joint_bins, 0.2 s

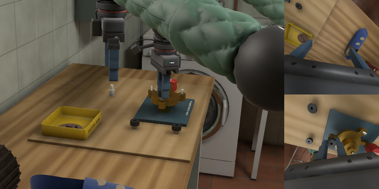R joints -43 121 45 129 106 -75 -132, 589 -307 99, 0 0 -100, 17 -99 0, 25. L joints 107 21 -87 92 -75 98 -108, 764 -57 248, 0 0 -100, 0 100 0, 110. Torso joints 564. Camera 854 987 553, -15 -93 -33, -99 14 4

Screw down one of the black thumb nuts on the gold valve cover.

133 130 122 128 130 131 212 40 128 128 128 128 128 128 128 255 128
